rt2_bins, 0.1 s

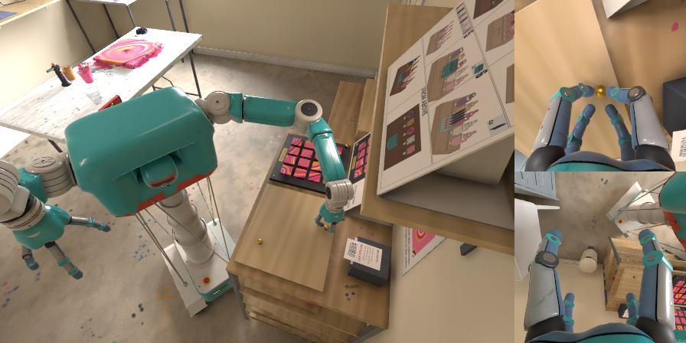R 343 -242 1268, 0 1 -100, 0 100 1, 126, tips 0 -73 123, 72 0 123, 0 72 123, -72 0 123. L 508 430 897, -1 0 -100, 50 87 0, 27, tips 0 20 123, 21 0 123, 0 -20 123, -20 0 123. Base. Camera 775 -26 1781, -55 33 -76, 56 83 -4

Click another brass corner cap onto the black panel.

0 128 128 128 128 128 128 0 128 128 128 128 128 128 128 128 128 128 128 128 129 128 126 128 128 128 200 128 128 128 128 128 128 128 128 128 128 128 128 128 128 128
